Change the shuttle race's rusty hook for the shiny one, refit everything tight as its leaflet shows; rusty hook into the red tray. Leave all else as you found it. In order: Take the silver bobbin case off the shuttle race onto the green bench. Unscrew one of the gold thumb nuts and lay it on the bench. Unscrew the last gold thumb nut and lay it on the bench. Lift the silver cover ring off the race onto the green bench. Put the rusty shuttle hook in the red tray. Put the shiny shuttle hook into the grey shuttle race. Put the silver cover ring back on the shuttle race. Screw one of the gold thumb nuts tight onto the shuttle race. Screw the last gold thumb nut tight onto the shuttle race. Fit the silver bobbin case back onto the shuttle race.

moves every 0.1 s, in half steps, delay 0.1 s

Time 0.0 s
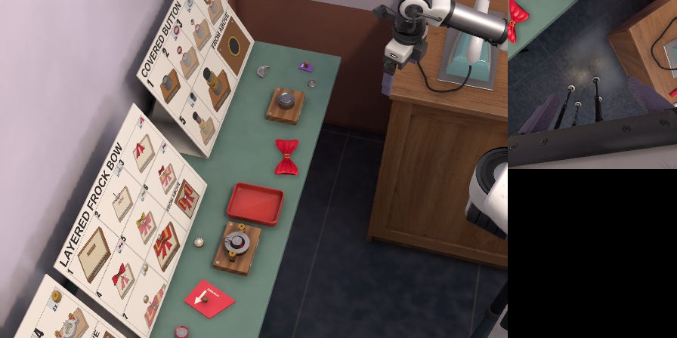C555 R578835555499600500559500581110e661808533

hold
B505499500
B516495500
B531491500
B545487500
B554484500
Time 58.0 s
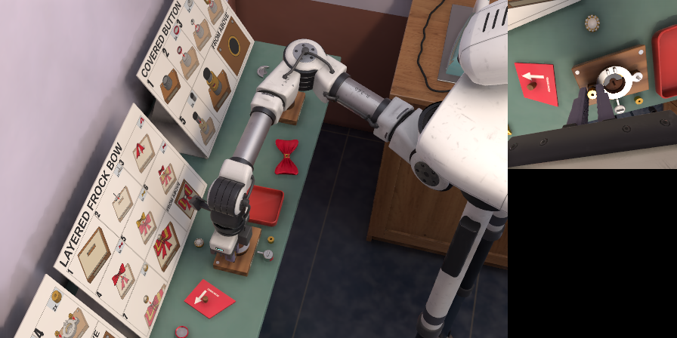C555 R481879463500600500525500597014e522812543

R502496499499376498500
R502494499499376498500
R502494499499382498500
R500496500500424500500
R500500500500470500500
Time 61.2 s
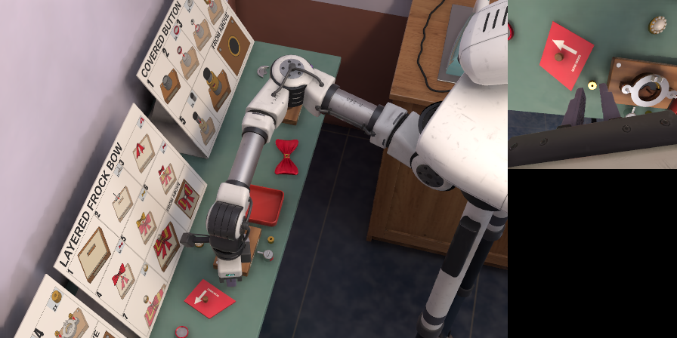C555 R481879450500600500493500600024e515813534

R510480577502536499540
R509492582502538499540
R511502571500534500540
R510506554500526500540
R507506531499514498528
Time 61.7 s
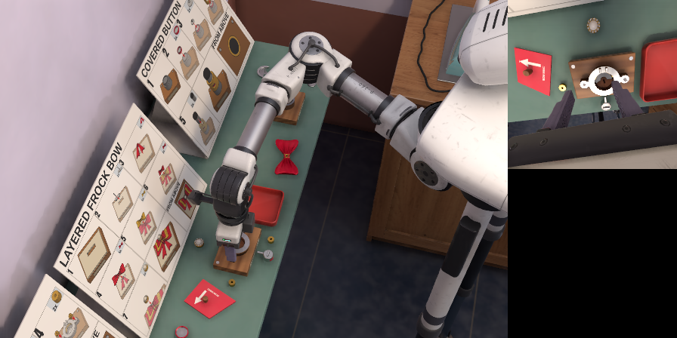C555 R483874468500600500521500598068e526809547

hold
R500500500
hold
hold
hold
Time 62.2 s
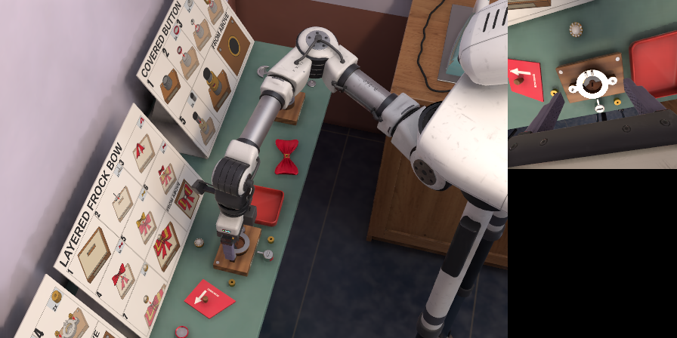C555 R484874472500600499527500596096e529810550

R500518500
R500534500
R500532500
R500518500
hold
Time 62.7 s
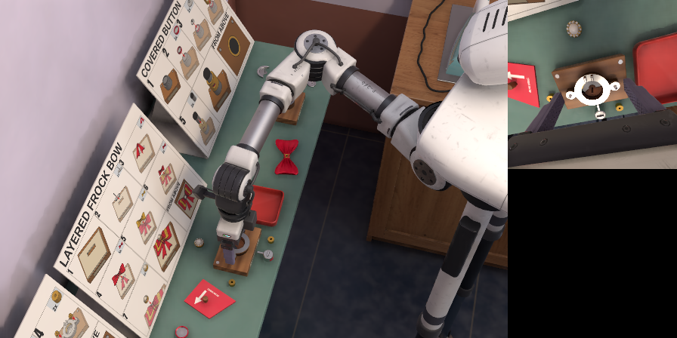C555 R484880472500600500527500596096e529812550

hold
R500502500501502502476
hold
R500500500500500500500
hold
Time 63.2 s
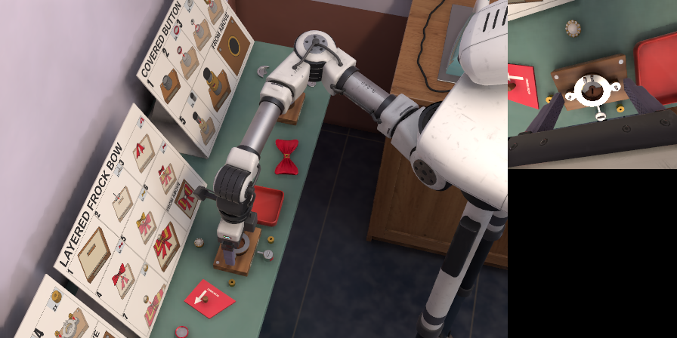C555 R484880472500600500528500596096e528812550

hold
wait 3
R500496500
R500490500
R500480500
R502474496
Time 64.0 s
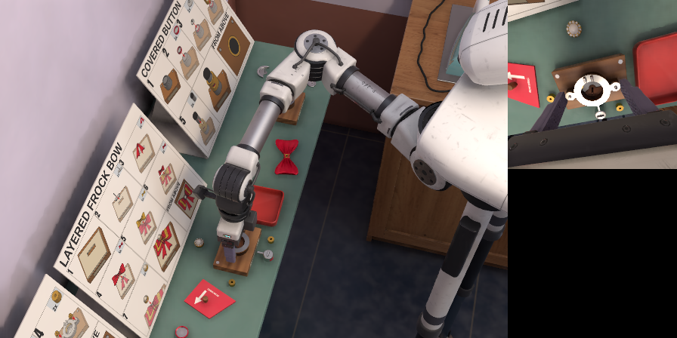C555 R484879472500600500528500596086e529812550

R510478474
R518486449
R524498427
R527510419
R529524418
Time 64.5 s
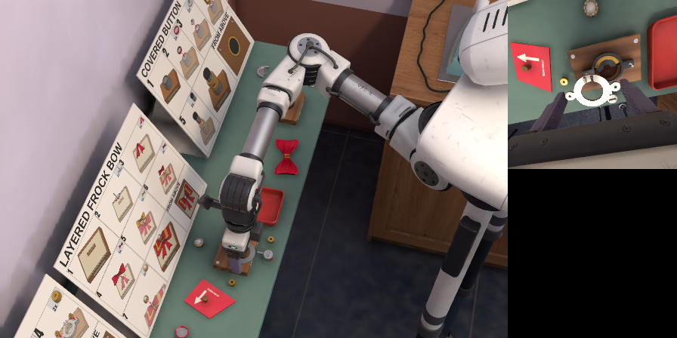C555 R488876460500600500528500596086e524809545

R527534425
R519544444
R512548464
R506540485
R502524496
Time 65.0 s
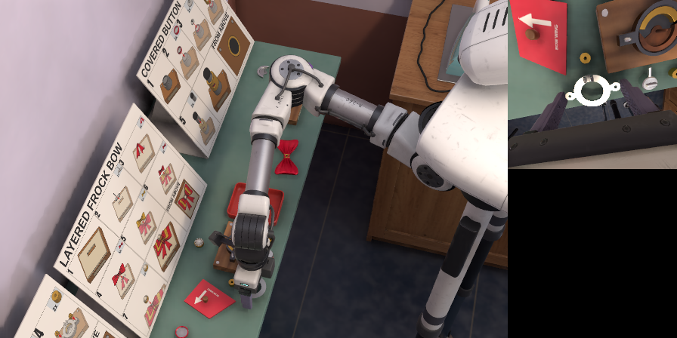C555 R493886446500600500528500596086e515813533

R500512500
R500508500500500500514
R500506500500500500510
R500502500
hold
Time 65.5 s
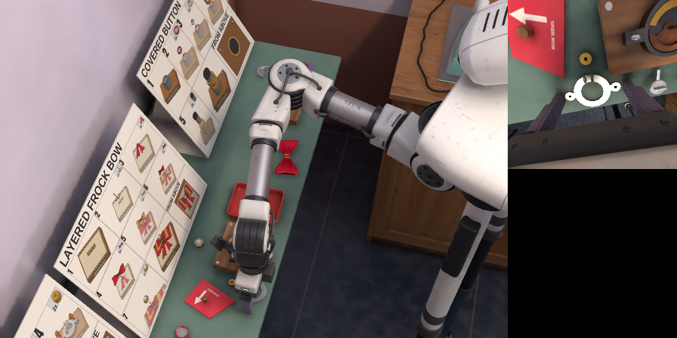C555 R493889445500600500528500596099e514815532

hold
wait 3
R500486500
R500470503500500500460
R496452514500500500460
R488444530500500500460
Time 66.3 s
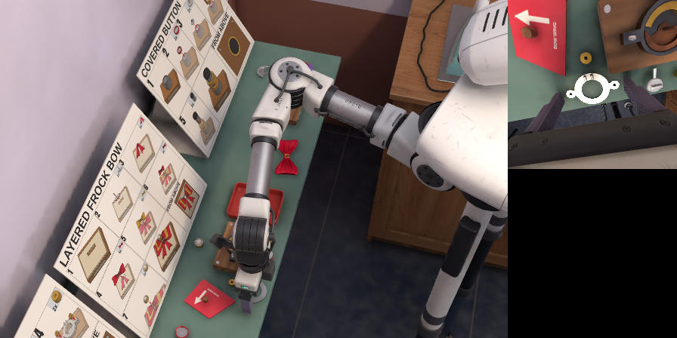C555 R493886446500600500528500596096e515814533

R481448556
R474458577502500499460
R469472586502500499460
R470486583500500500460
R475498568500500500469e535510541
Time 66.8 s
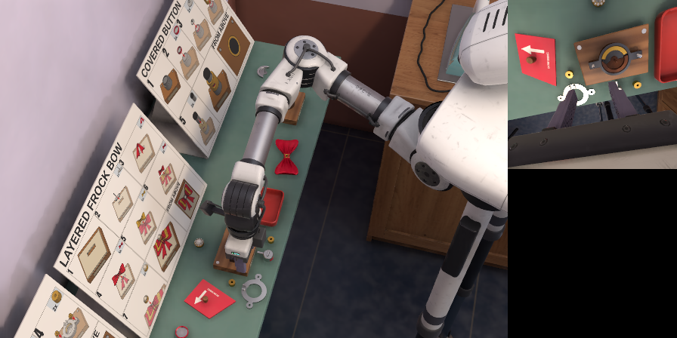C555 R488874461500600500528500596044e523808544

R483504549
R490504526
hold
hold
hold
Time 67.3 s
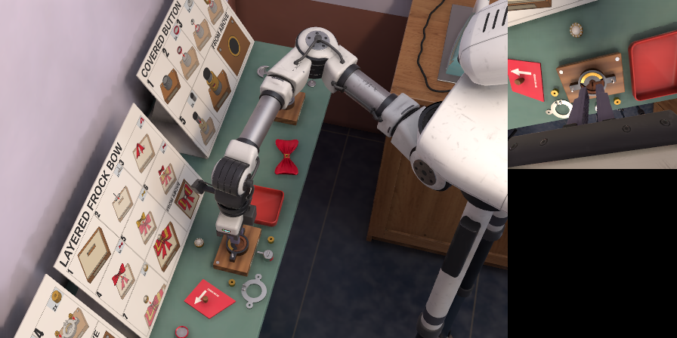C555 R484874472500600500528500596013e529810550

hold
R500520500
R500536500
R502534499
R502520499
hold
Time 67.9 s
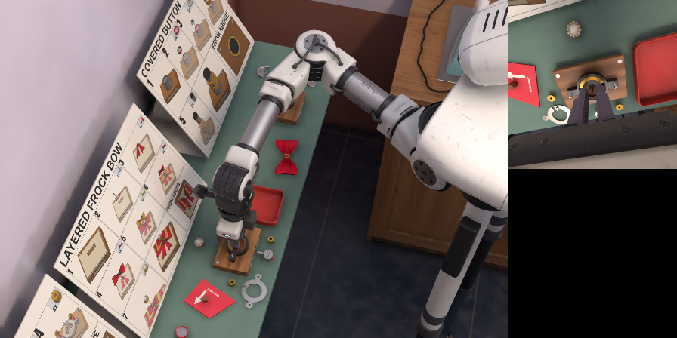C555 R484879472500600500528500596013e528812550

R500502500
R498500501500500500487
hold
hold
hold
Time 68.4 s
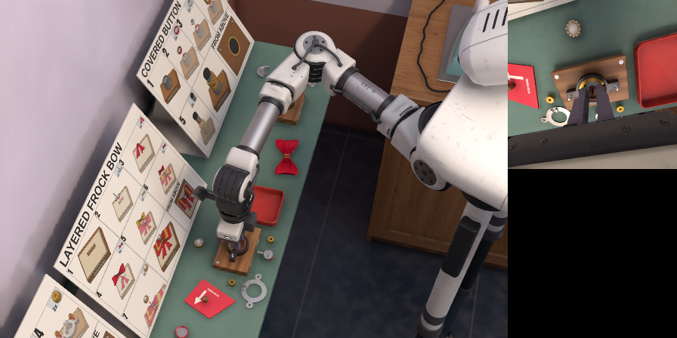C555 R484880472500600500528500596013e528812550

hold
hold
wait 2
R500494500
R500484500
R500472500
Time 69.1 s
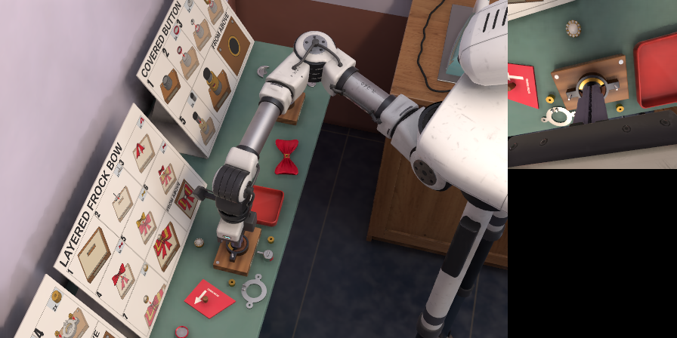C555 R484880472500600500528500596002e528812550

R501466504
R507474528
R511486555
R516496577
R516504587
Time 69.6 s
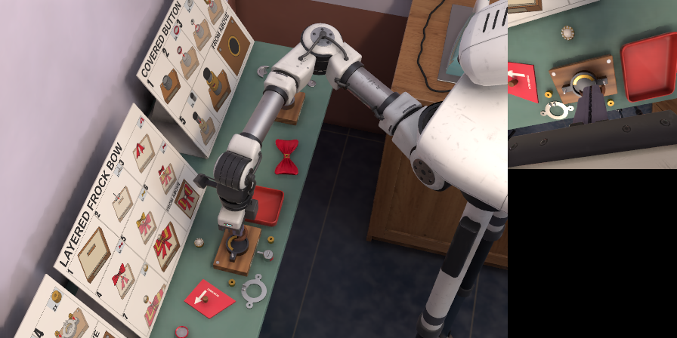C555 R485874477500600500528500596002e533809554

R518512586
R515516580
R512522560
R508526539
R504518517
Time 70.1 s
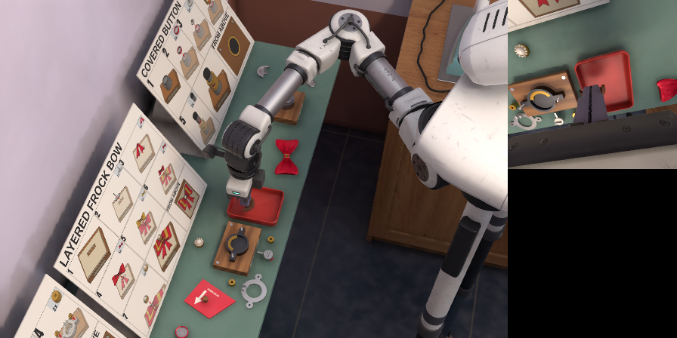C555 R489877498500600500528500596002e549811565

hold
hold
R500524500
R500544500
R500538500
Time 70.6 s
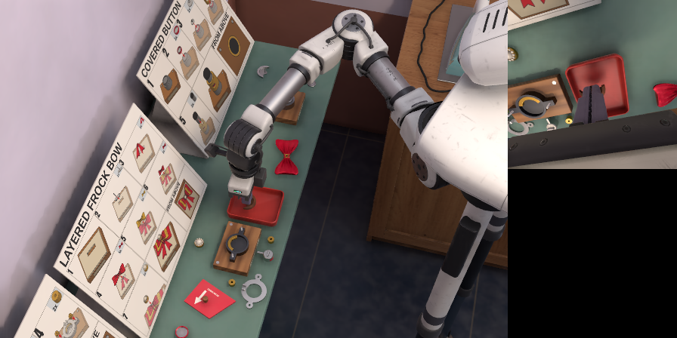C555 R489879500500600500528500596002e550813566

R498516501498500501514
R500504500498500501511
R500502500500500500500
hold
hold
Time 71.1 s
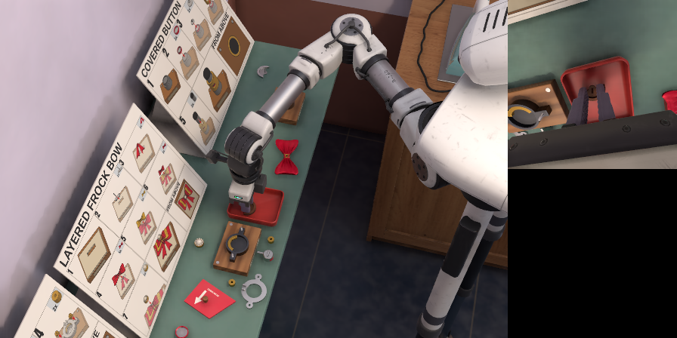C555 R489886500500600500528500596016e550815566

hold
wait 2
R500486500
R501472504500508500500
R503460520500548500500
R504458540500592500500
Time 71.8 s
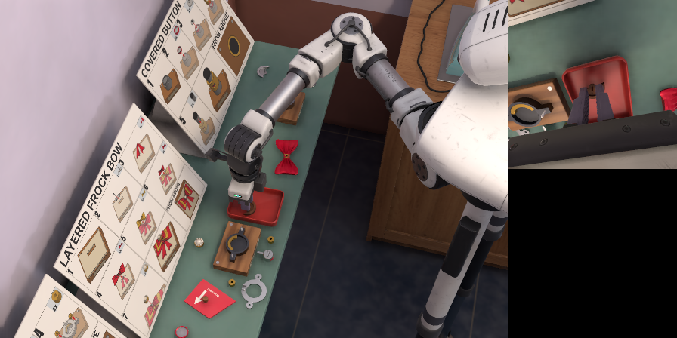C555 R489883500500600500529500596013e550814566

R507462569500614500500
R509470588500620500500
R511476604502620499500e573482524
R511482609502620499500
R510486612503620500500
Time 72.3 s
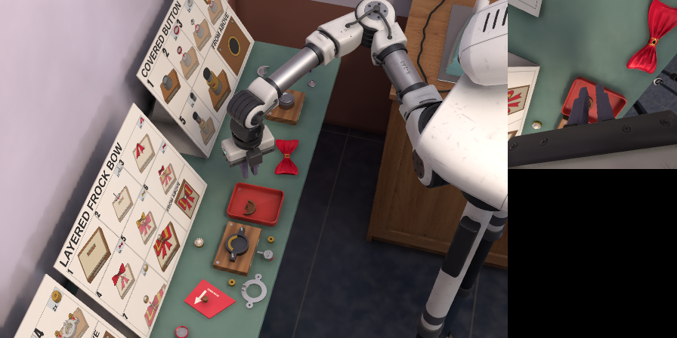C555 R491874519500600500595500531013e564807571

R510488612503620500500
R513490612500620500500
R512494614500620500500
R512496614502620499500
R512498614503620500500
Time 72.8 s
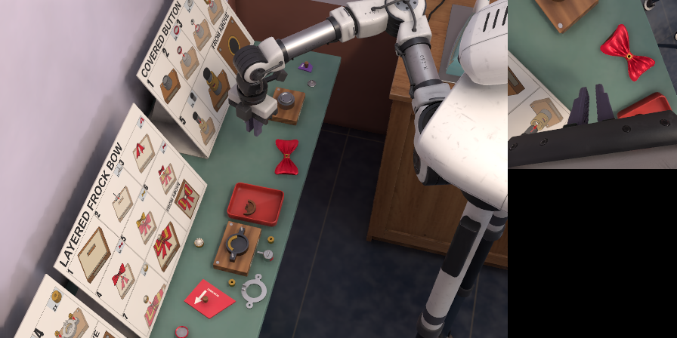C555 R494871548500600499572500431013e580803574

R512500614503620500500
R512500614500618500500
R510502612500618500500
R510504612503620500500
R510506612503620500500
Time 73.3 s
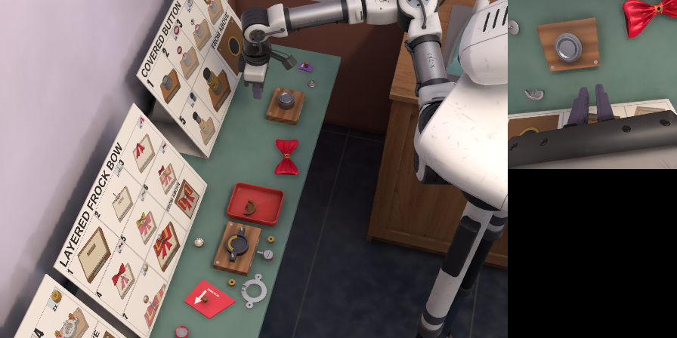C555 R497871578500600499473499404013e586801574

R511508609502620499500
R510512599502620499500
R506516585502618499500
R506520565502618499500
R503520542502612499500
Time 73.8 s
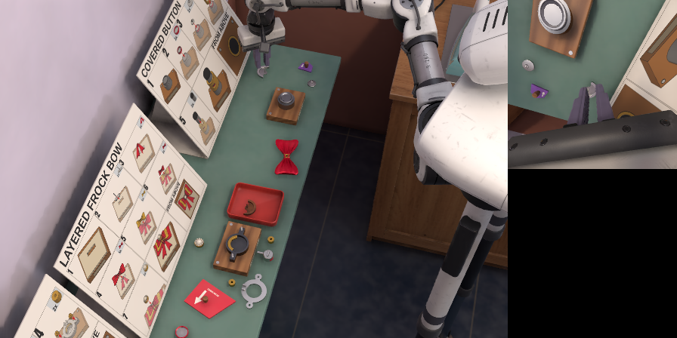C555 R499874605500600500402500479013e583801574

R503514520503572500500
R501504507503528500500
R500500500
R499500498500500500500
hold
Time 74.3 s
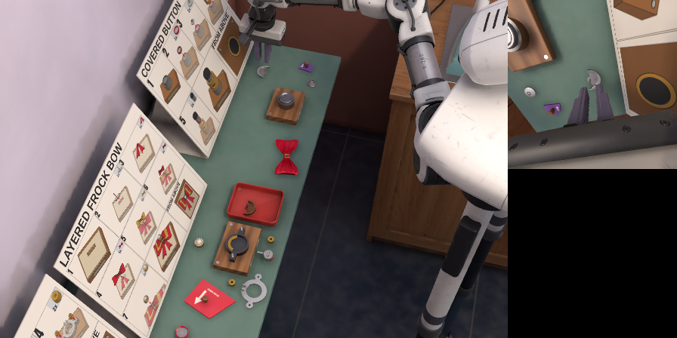C555 R500876611500600500405500532013e581802574

R502514499500506500500
R503526497500510500500
R506534498500514500500
R504534499500514500500
R503530500
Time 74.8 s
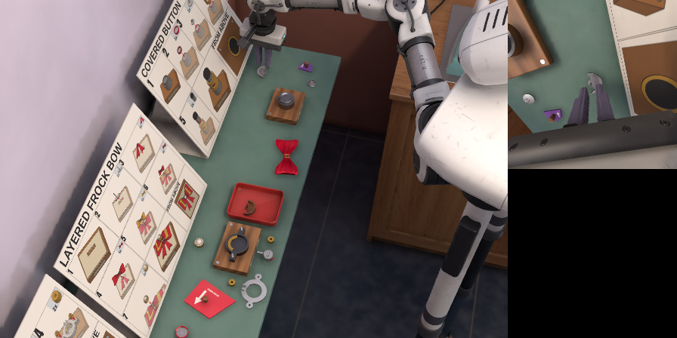C555 R500881610500600500407500538013e582803574

R500524500
R500516500
R500510500
R500506500
hold
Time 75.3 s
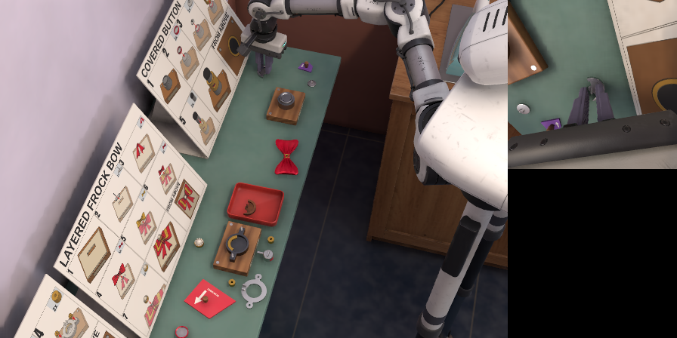C555 R501886610500600500409500541013e581806575

hold
R500498500500502500487
hold
R500500500500500500500
hold
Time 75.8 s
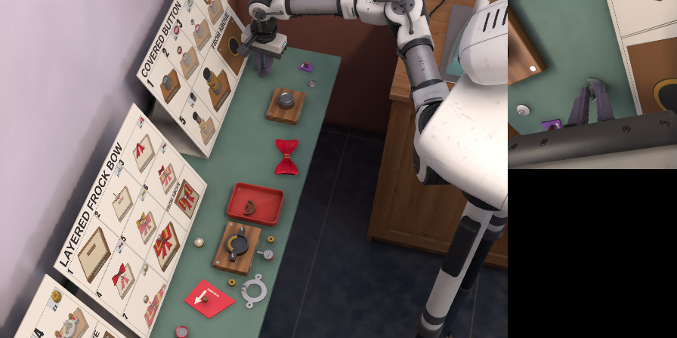C555 R501887610500600500409500542013e581806575

hold
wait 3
R500486500
R500470497500496500500
R499450483500480500500e510478497
R496440463500458500500e515474496
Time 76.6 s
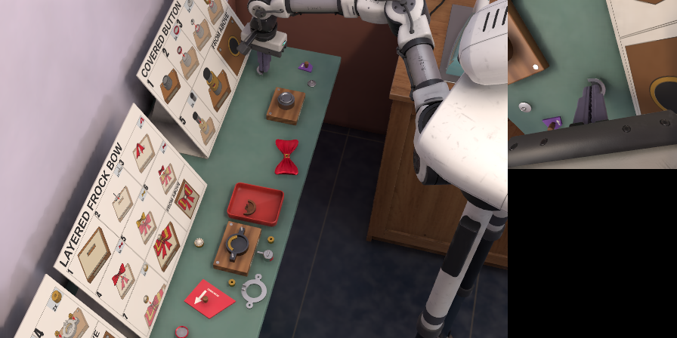C555 R501884610500600500409500541002e582805574

R490440433500440500500
R487450408499430498500
R485460389499422498500
R485468379497418500500
R485474373497416500500
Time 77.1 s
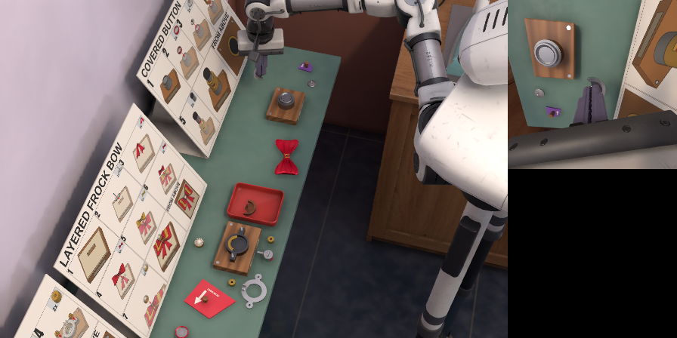C555 R498870591500600501401500489002e586797573

R484478372497416500500
R484484372498416501500
R484488372498418501500
R483490373500418500500
R481492371499416498500
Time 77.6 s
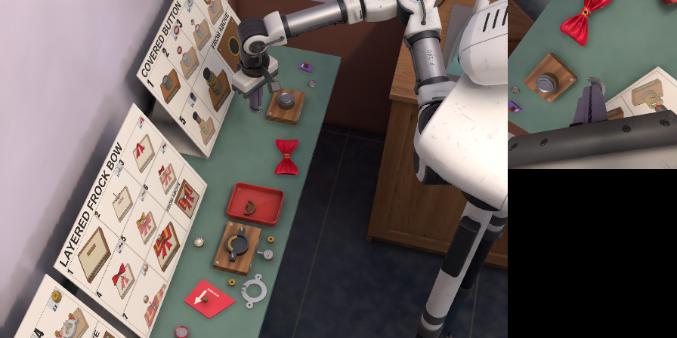C555 R495865558500600500435500424002e583793572

R481496371499416498500
R484498372497416500500
R484500372498418501500
R483502373498418501500
R483504373499418498500
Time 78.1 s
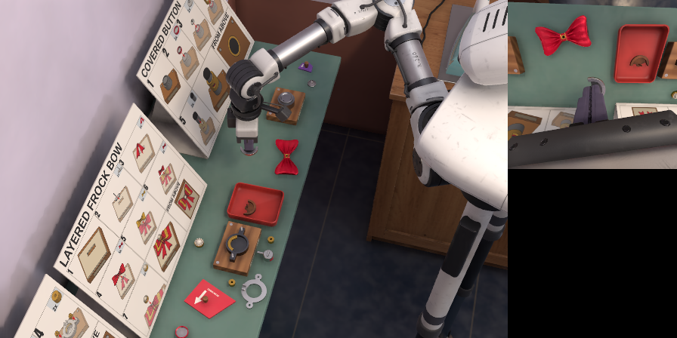C555 R490864525500600500505500400002e568794569

R483508373499416498500
R483512373500416500500
R484514374498418501500
R486520380497424500500
R486526393497428500500
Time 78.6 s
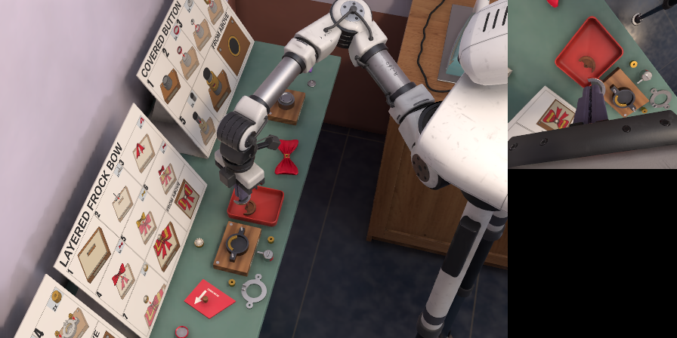C555 R486866491500600501572500431002e544798559

R488534418498438501500
R491540441498452501500
R496536470500474500500
R500530490500490500500
R500516500
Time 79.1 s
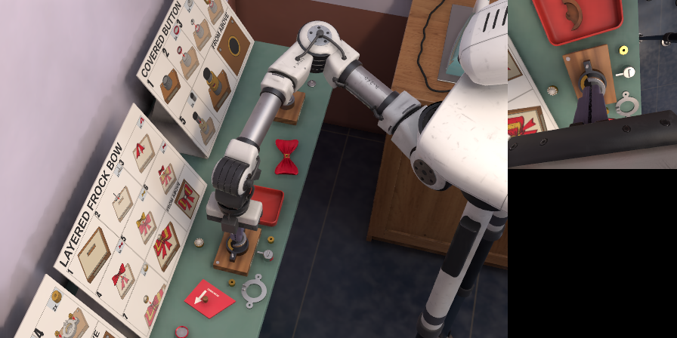C555 R484875472500600500596500473002e529805549

hold
R500500500
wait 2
R500504500
R500506500
R500510500
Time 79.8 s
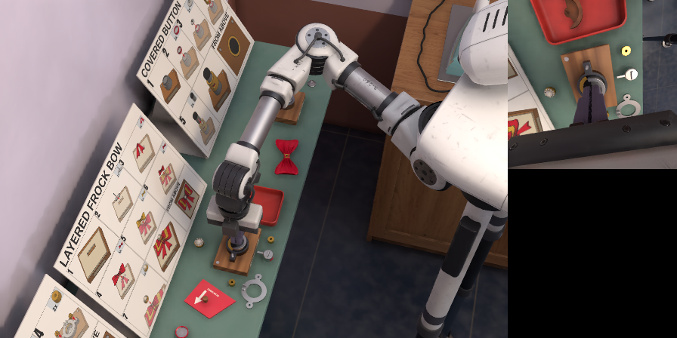C555 R484877472500600500596500474002e529806549

R500510500
R500512500
R500510500
R500506500
hold
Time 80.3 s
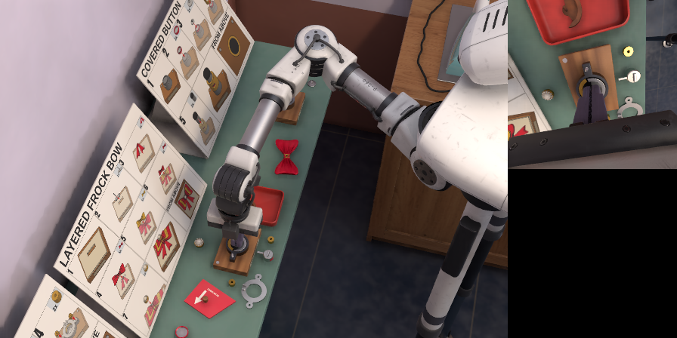C555 R484880472500600500596500474002e528807549

hold
R500500500500500500514
R500500500500500500511
hold
hold
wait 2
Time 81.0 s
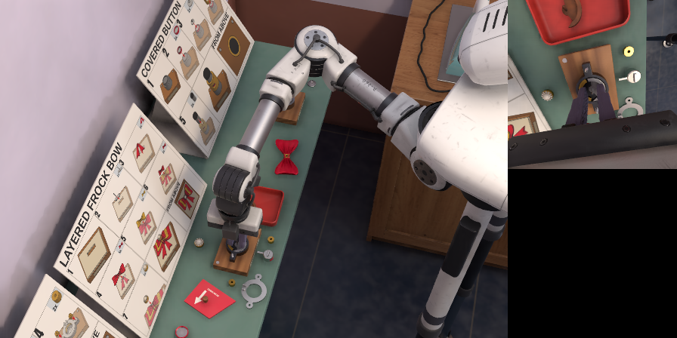C555 R484880472500600500596500474016e528807549

hold
hold
R500486500
R502472496500494500540
R508458478500458500540
R516456453500418500540
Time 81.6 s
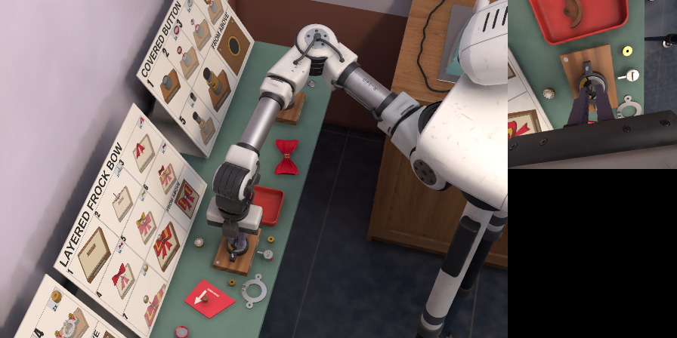C555 R484877471500600500597500475013e529806549

R525472426500396500540
R531496408500392500540
R531522408499392498540
R529540421499392498535
R519548447499392498500
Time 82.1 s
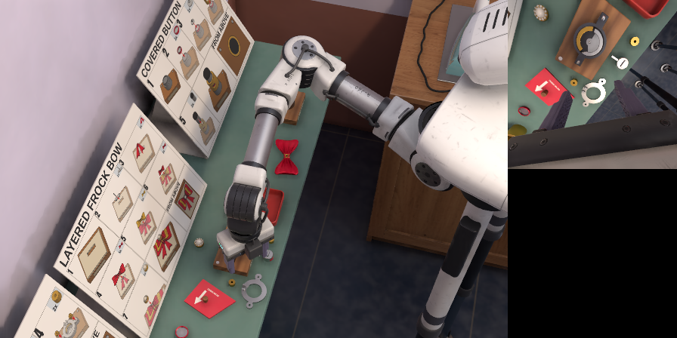C555 R490873453500600500582500557076e519807538

R510546471500398500500
R502530490500434500500
hold
hold
hold
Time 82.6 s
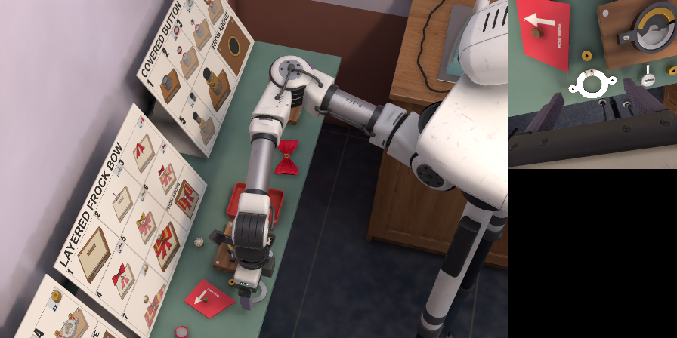C555 R493882445500600500527500596096e515813532

R500520500
R500538500
R500536500
R500520500
hold
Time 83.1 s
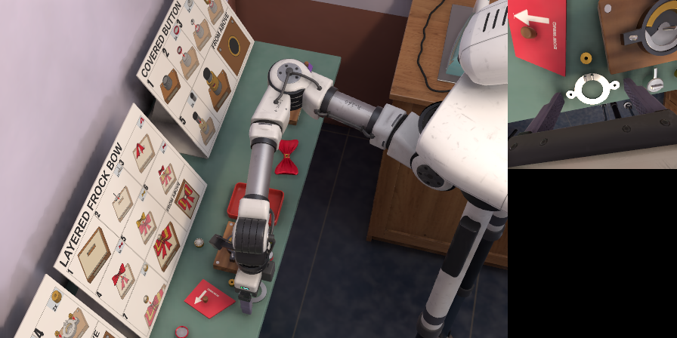C555 R493888445500600500528500596096e514816532

hold
R500500500500500500476
hold
hold
hold
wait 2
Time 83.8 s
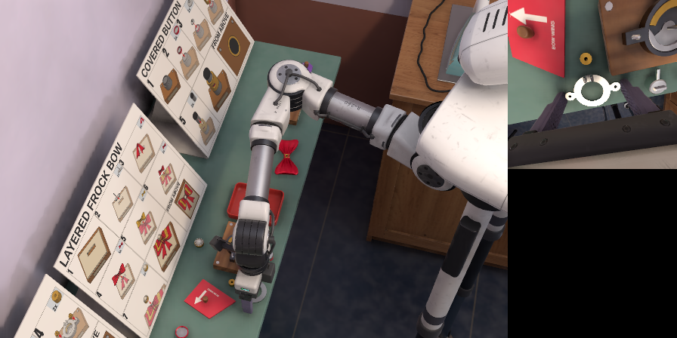C555 R493889445500600500528500596086e514816532

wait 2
R500486500
R498470504
R494454518
R489448534e521482529
R479454558
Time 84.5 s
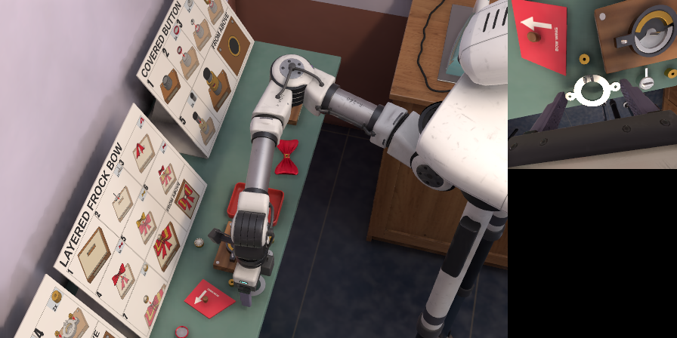C555 R492882448500600500528500596086e515813534

R474466577
R471480585
R473490581
R479500566500500500500
R483504549
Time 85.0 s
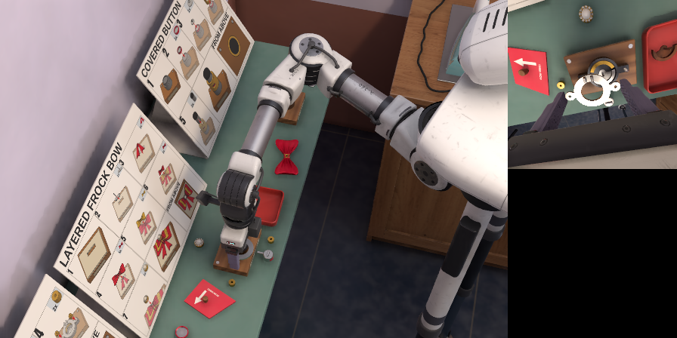C555 R486875465500600500528500596086e525811547

R490504526
hold
R500500500
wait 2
R500502500
R500506500
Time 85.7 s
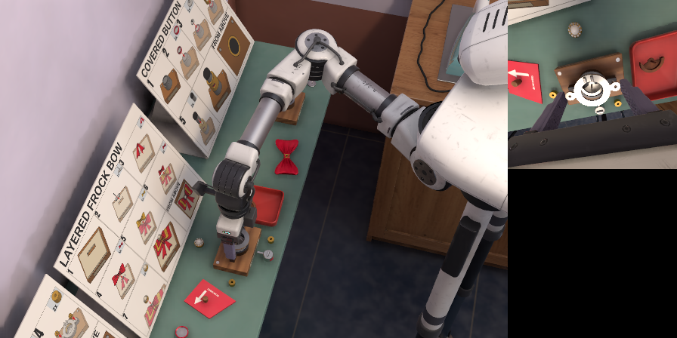C555 R484876472500600500528500596086e529811550

R500510500
R500512500
R502512499
R502512499
R500512500
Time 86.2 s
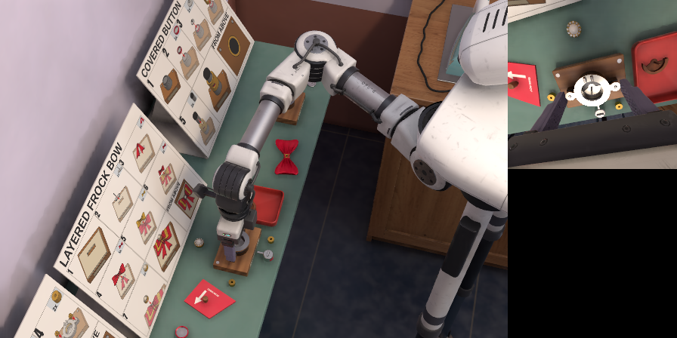C555 R484879472500600500528500596086e529812550

R500510500
R500506500
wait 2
R500500500500500500514
R500500500500500500510
hold
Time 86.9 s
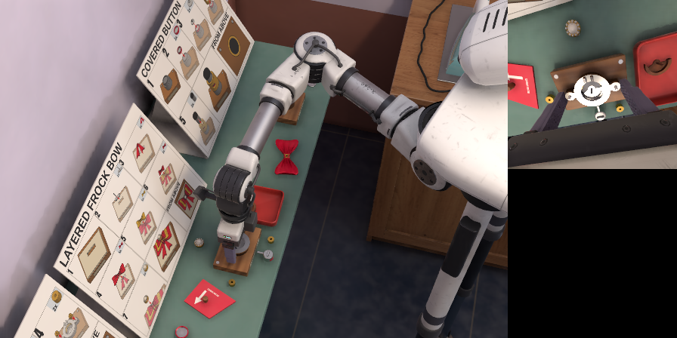C555 R484880472500600500528500596086e528813550

hold
hold
hold
hold
hold
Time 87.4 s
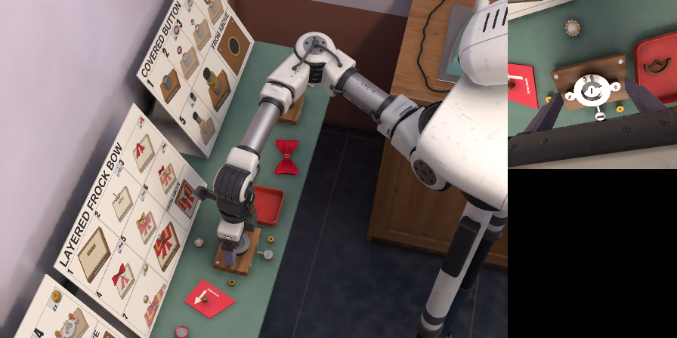C555 R484880472500600500528500596096e528813550

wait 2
R500496500
R500492500
R500484500
R504478502500494500460
R527482509500462500460
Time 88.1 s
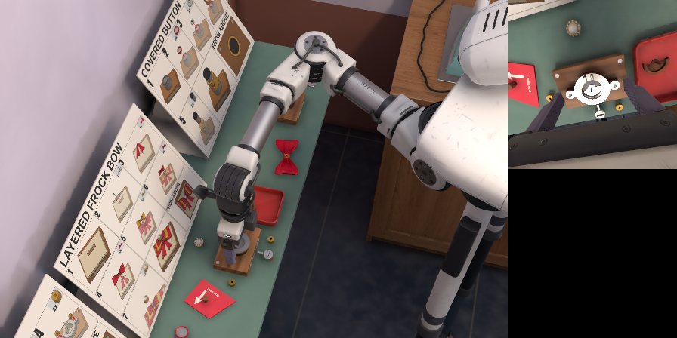C555 R484879472500600500528500596096e528812550

R557492516500426500460
R574504522499404498460
R577514523499400498460
R559526516499414498467
R537530511500434500500
